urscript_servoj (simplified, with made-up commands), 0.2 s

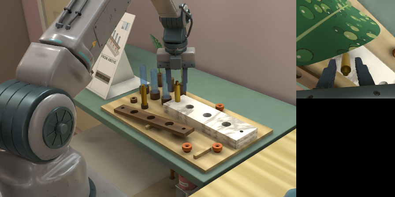R joints -19 54 10 77 -11 49 -12, 622 271 89, 1 1 -100, 70 -71 0, 34. Torso joints 569. Camera -136 -553 624, 55 70 -45, 77 -64 -7
servoj([-0.3386, 0.9511, 0.1811, 1.3370, -0.1861, 0.8541, -0.2098])
rq_move(175)
set_torso([0.569])

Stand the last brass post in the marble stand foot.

servoj([-0.3372, 0.9302, 0.1837, 1.3438, -0.1836, 0.8678, -0.2102])
